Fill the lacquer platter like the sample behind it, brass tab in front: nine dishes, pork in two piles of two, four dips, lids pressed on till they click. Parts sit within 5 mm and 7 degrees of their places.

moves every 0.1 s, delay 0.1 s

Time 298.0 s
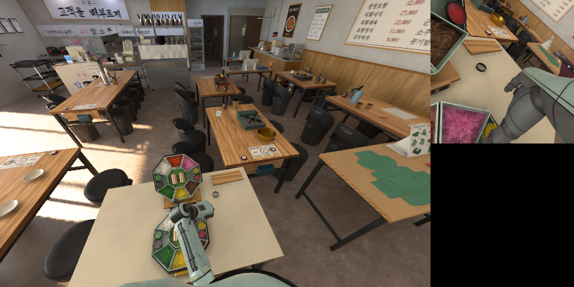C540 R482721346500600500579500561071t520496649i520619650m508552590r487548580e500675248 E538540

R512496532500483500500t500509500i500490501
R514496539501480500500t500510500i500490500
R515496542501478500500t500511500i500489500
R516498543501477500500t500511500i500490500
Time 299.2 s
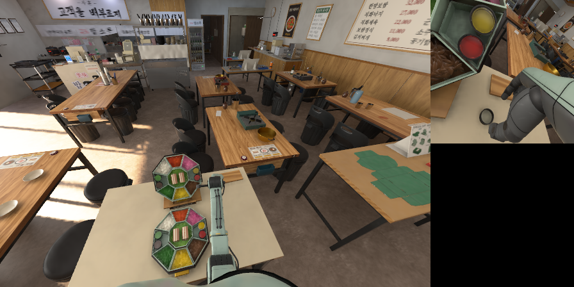C540 R498720390500600499510501599035t520519648i520593650m508553588r486548578e504669274 E538540

R501500503
R500500501501499500500
R500500500
hold
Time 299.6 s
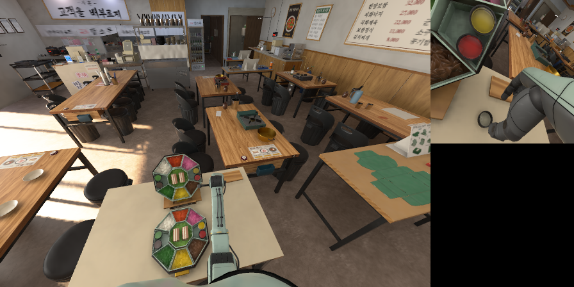C540 R498720390500600500508500600039t520517649i520595650m508553590r486548580e504669274 E538540

hold
hold
R500501500500503500500
R500501500500505500500
R500502500500508500500
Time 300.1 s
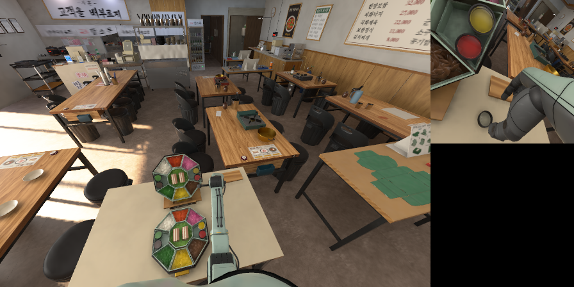C540 R498721390500600500512500599039t520517649i520595650m508553590r486548580e504669274 E538540

R500502500500511500500
R500502500500512500500
R501503500500511500500
R501504500500508500500
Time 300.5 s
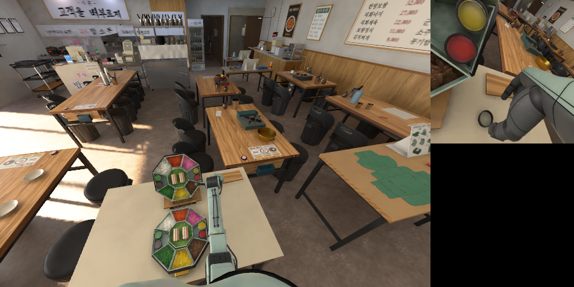C540 R498722390500600500530500595039t520517649i520595650m508553590r486548580e502669275 E538540

R500505500500506500500
R500511500
R500518500
R500522499
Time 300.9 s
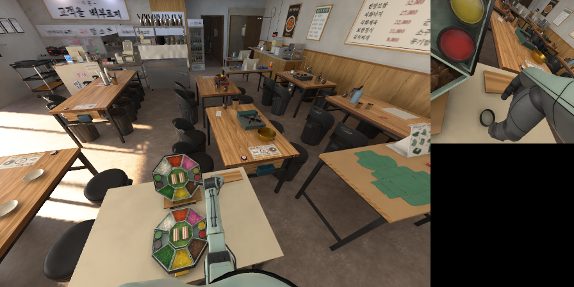C540 R498727391500600500534500594039t520517649i520595650m508553590r486548580e502669275 E538540

R500522500
R500521500
R500519500
R500516499
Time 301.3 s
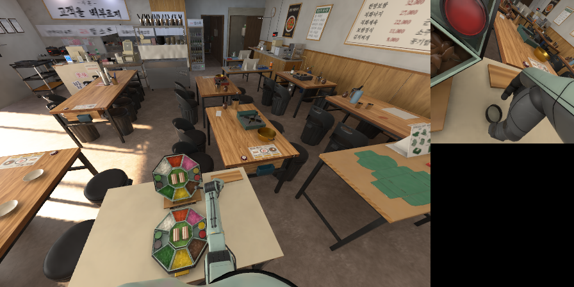C540 R498736391500600500534500594039t520517649i520595650m508553590r486548580e502668276 E538540

R500512499
R500508500
R500505500
hold
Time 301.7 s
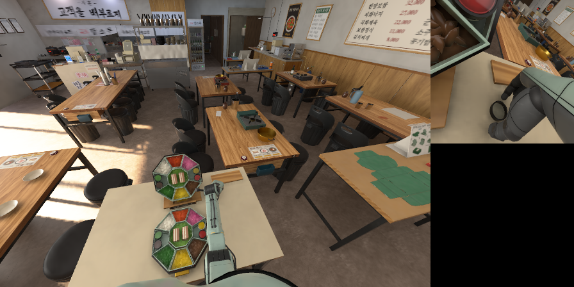C540 R498740390500600500534500594039t520517649i520595650m508553590r486548580e501668276 E538540

hold
Rt500501500i500498500
Rt500505500i500495500
Rt500508500i500491500
Rt500511500i500489500
Rt500511500i500494500
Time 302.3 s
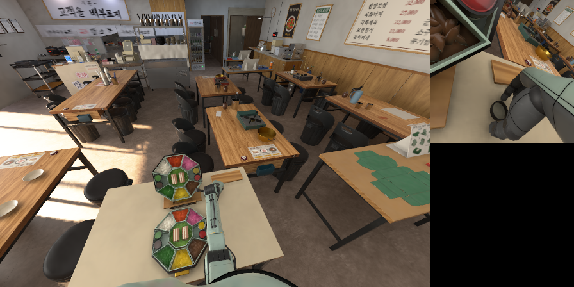C540 R498740390500600500534500594030t520522649i520589650m508553590r486548580e501668276 E538540

Rt500504500i500494500
Rt500500499i500496499m500500499r500500499
Rt500502499i500492499m500500497r500500497
Rm500499496r500500496
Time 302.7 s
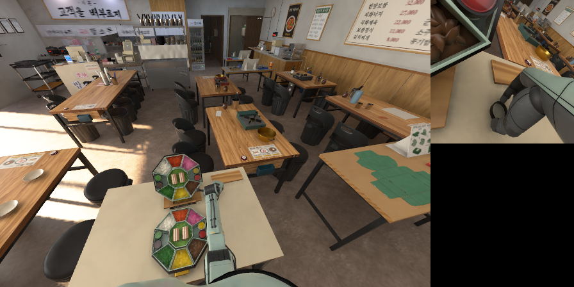C540 R498740390500600500534500594025t519525649i520584650m508553589r486548579e501668276 E538540

Rt501507499i501494499m500500496
Rm500500496r500500496
Rm500500496
Rt501506499m500500496r500500497
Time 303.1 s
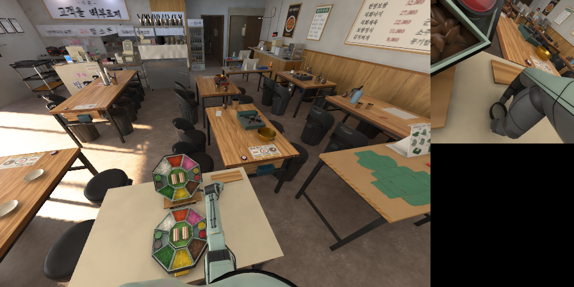C540 R498740390500600500534500594024t519525649i520583650m508553584r486548575e502668276 E538540

Rm500500497r500501498
R501496500
R501491500
R500484500r500501499
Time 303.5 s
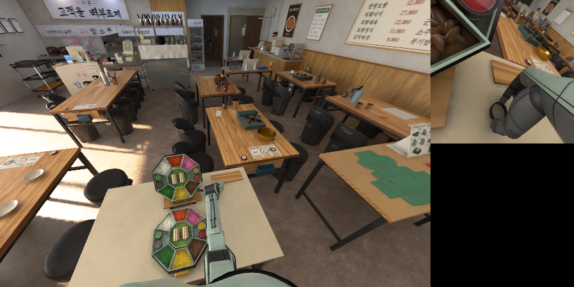C540 R498739390500600500534500594024t520526649i520583650m508553581r486549572e502668276 E538540

R500479499
R500473500
R500471499
R503476491500498500500
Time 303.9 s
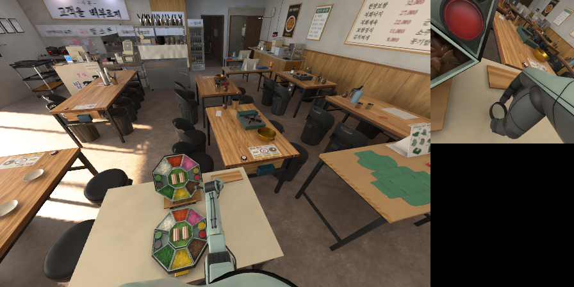C540 R498729390500600500534500594024t520526649i520583650m508553581r486550572e502669274 E538540

R507485480499496500500
R512493468499494500500
R515498460500492500500
R516504454500491500500
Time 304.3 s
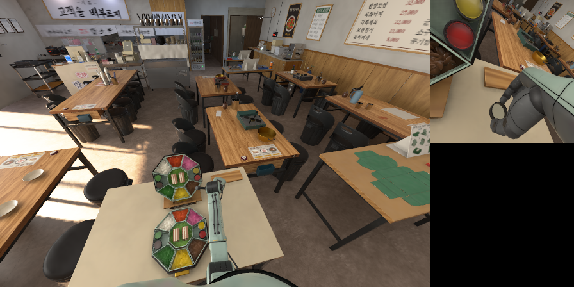C540 R502723380500600500527500596024t520526649i520583650m508553581r486550572e504673261 E538540

R517508452499490500500
R515510456499491500500
R513509464500492500500
R510508474500494500500
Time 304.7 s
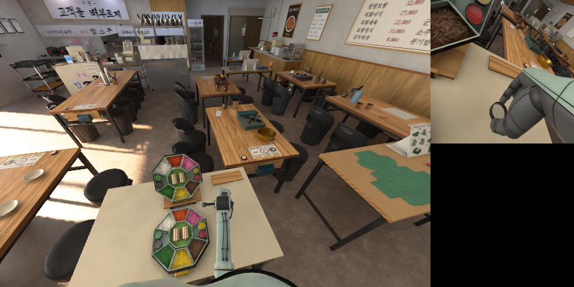C540 R509726359500600501512499599024t520526649i520583650m508553581r486550572e506675242 E538540

R506506483499497500500
R503503492499499500500
R501501497
hold
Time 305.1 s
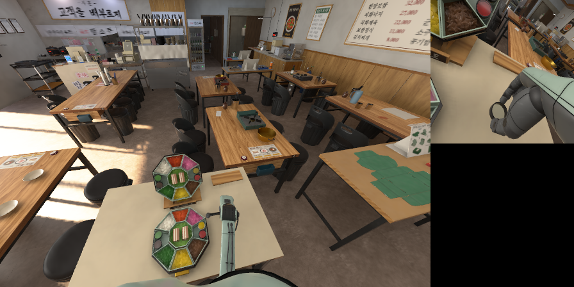C540 R511728354500600500509500600024t520526649i520583650m508553581r486550572e506675238 E538540

hold
R500505500
R500510500
R500514500
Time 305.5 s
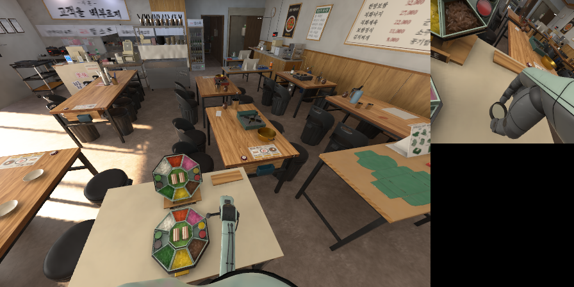C540 R511730354500600500509500600024t520526649i520583650m508553581r486550572e505675238 E538540

R500516500
R500516500
R500515500
R500512500
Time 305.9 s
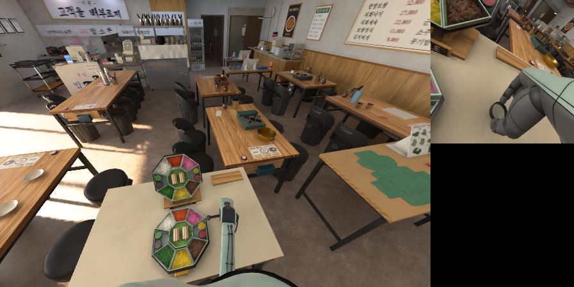C540 R511736354500600500509500600024t520526649i520583650m508553581r486550572e506675238 E538540

R500510500
R500507500
R500504500t500504499i500496499
Rt500501500i500499500
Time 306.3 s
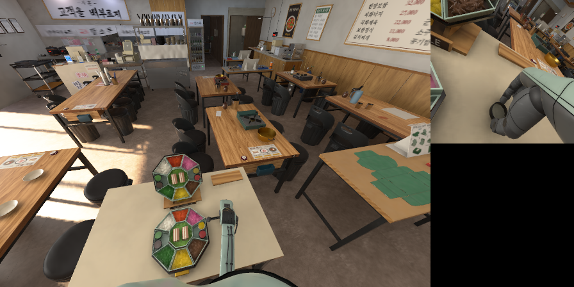C540 R511740354500600500509500600024t520526649i520583650m508553581r486550572e506675238 E538540

Rt500499500i500501500
hold
Rt500499500i500501500
Rt500499500i500501500
Rt500497500i500503500
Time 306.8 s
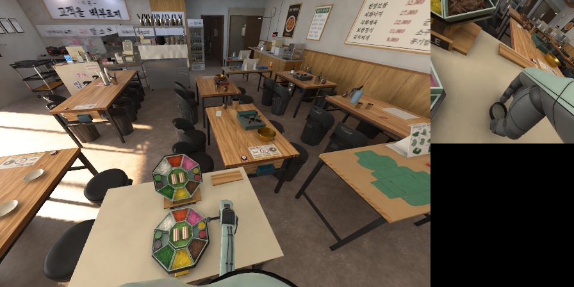C540 R511740354500600500509500600027t519524649i520585650m508553581r486550572e506675238 E538540

Rt500494500i500508500m500500503r500499502
Rt500491500i500510500m500500506r500499505
Rt500494500m500500507r500499506
Rt500498500m500500505r500499505
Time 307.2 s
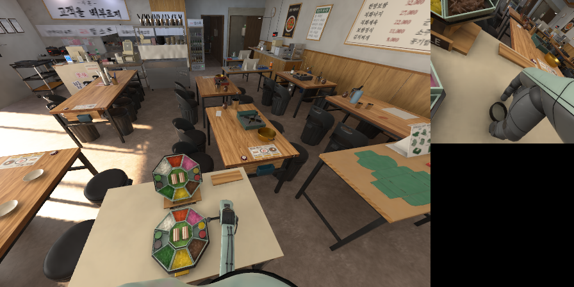C540 R511740354500600500509500600039t519516649i520594650m508552586r486549576e506675238 E538540

Rm500500503r500499503
Rr500500502
Rm500500501
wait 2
R498500500499500493500
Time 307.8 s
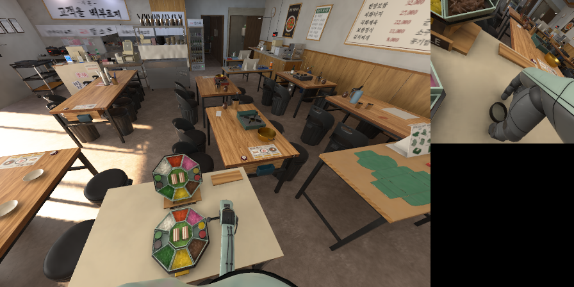C540 R511740354500600500509500600039t519516649i520595650m508552589r486549579e506675238 E538540

R496499499499500486500
R495499499499499483500
R496501499498500482500
R497501500498500483500
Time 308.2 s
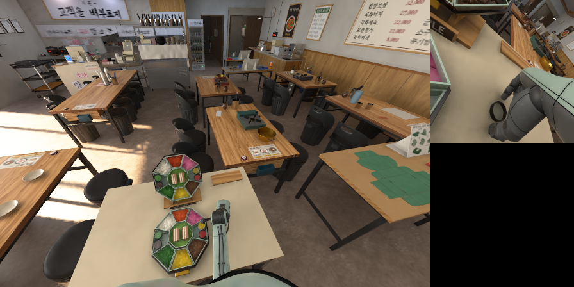C540 R511740354524597498509500600039t519516649i520595650m508552589r486549579e506675239 E538540

R496501500498500483500
R496501500499500483500
R496501500499500483500
R497502500498500483500
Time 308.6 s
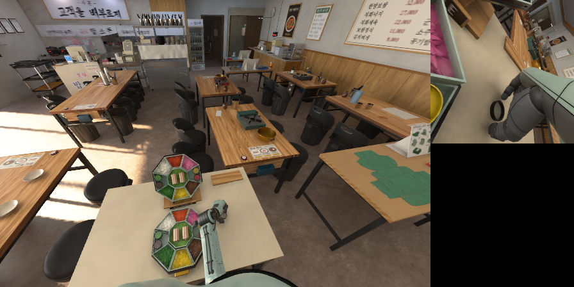C540 R510740353551586496509500600039t519516649i520595650m508552589r486549579e505675243 E538540

R497502500498499483500
R497503500498499483500
R497503499498500484500
R497502500499500491500
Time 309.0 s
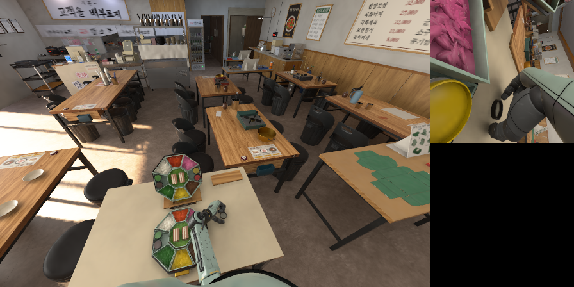C540 R510741353569573494509500600039t519516649i520595650m508552589r486549579e502675248 E538540

R499502500500500497500
hold
hold
Rt500502500i499498500
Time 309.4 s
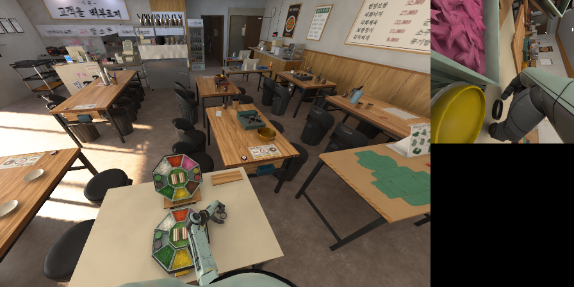C540 R509741353570571494509500600039t519516649i520595650m508552589r486549579e501675249 E538540

Rt500505500i499495500
Rt500508500i500491500
Rt500511500i501490500
Rt500511500i500494500
Rt500503500i500494500
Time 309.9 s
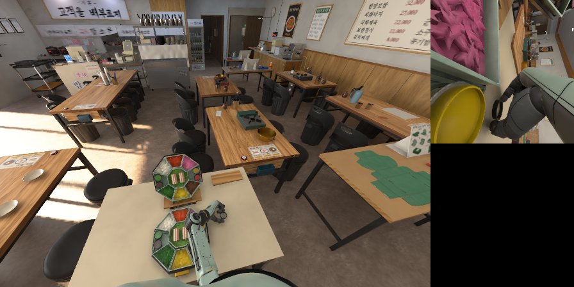C540 R509741353570571494509500600024t519527649i520586650m508552589r486549579e501675249 E538540

Rt500499499i500496499
Rt501501499i501492498m500500498r500500498
Rt501504499i501494499m500500496r500500496
Rt501507499
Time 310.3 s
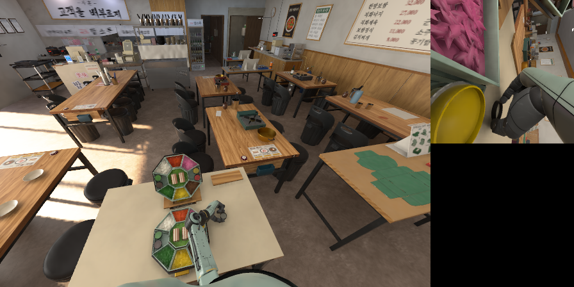C540 R510741353570571494509500600025t519525649i520583650m508552588r486549578e501675249 E538540

Rt500507499m500500496r500500497
Rm500500496r500500497
Rm500500496r500500497
R500499500
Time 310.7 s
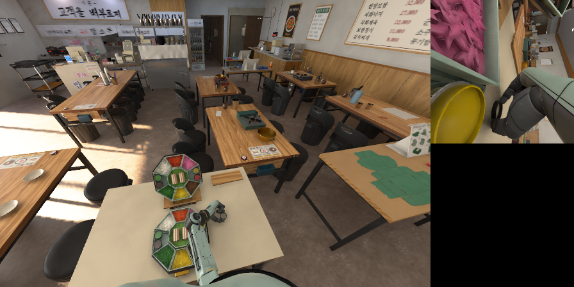C540 R510741353570571494509500600024t519526648i520584650m508553582r486549573e501675249 E538540

R500496500m500500498r500501498
R500493500
R500491500
R500491500500500502500
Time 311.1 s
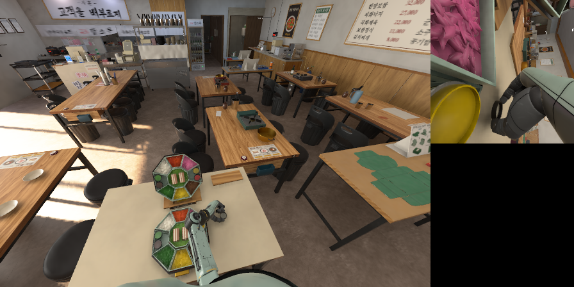C540 R509739353570571494508500600024t519526648i520584650m508553580r486550572e501675249 E538540

R502492499500500509500
R504493499501500516500
R505494499502500520500
R505495500502501520500
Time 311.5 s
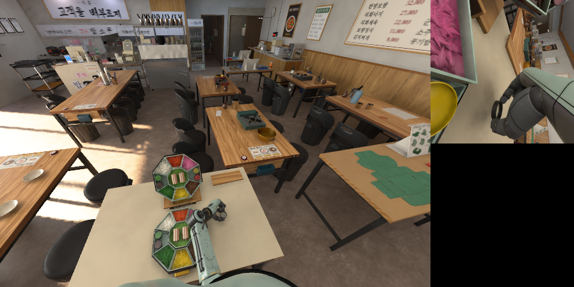C540 R510736353557582495508500600024t519526648i520584650m508553580r486550572e504675243 E538540

R505496500502501520500
R504497500502500520500
R505498499502500521500
R506497499502500521500
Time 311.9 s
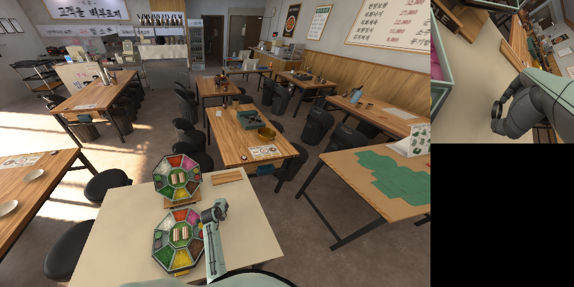C540 R511735353530595497509501600024t519526648i520584650m508553580r486550572e506675238 E538540

R506497499502500520500
R505498500502500520500
R504499500502500520500
R505499500502500520500
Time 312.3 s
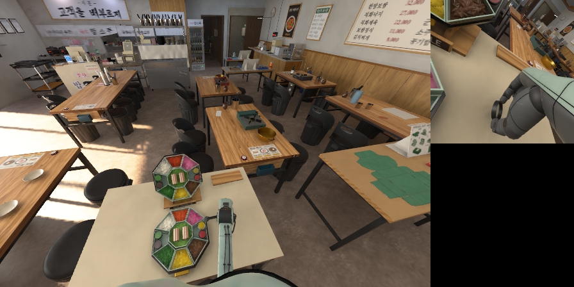C540 R512735353499600500508500600024t519526648i520584650m508553580r486550572e505675237 E538540

R505499500502500521500
R505499500502501521500
R505501499501501521500
R505501499501500520500
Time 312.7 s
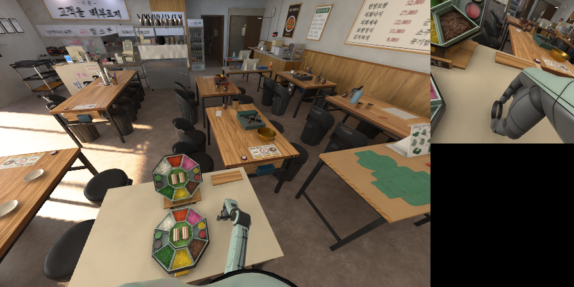C540 R512734353464593503509500600024t519526648i520584650m508553580r486550572e506675240 E538540

R505500500502500520500
R504501500502500521500
R504502500502500521500
R504502500501500519500
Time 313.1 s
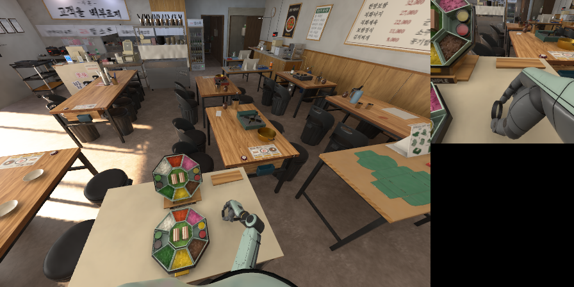C540 R513734353440580505508500600024t519526648i520584650m508553580r486550572e510675246 E538540

R503506500500500511500
R501510499
R499509500
R499507500
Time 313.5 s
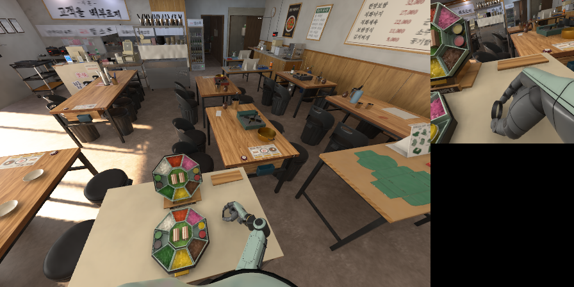C540 R513736353429571506508500600024t519526648i520584650m508553580r486550572e512675249 E538540

R500505500
Rt501504500i500496499
Rt500501500i500499500
Rt500499500i500501500
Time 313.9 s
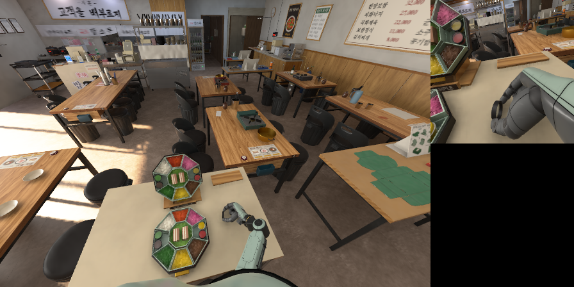C540 R513738353430571506508500600024t519526649i520584650m508553580r486550572e512675249 E538540

hold
Rt500499500i500501500
Rt500499500i500501500
Rt500497500i500503500
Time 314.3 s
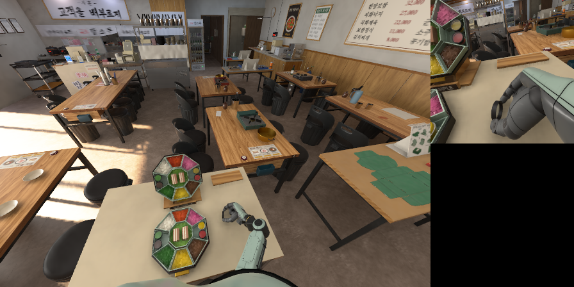C540 R513738353430571506508500600026t519524649i520585650m508553580r486550572e512675249 E538540

Rt500494500i500508500m500500503r500499502
Rt500491500i500510500m500500506r500499505
Rt500494500m500500507r500499506
Rt501498500m500500506r500500505
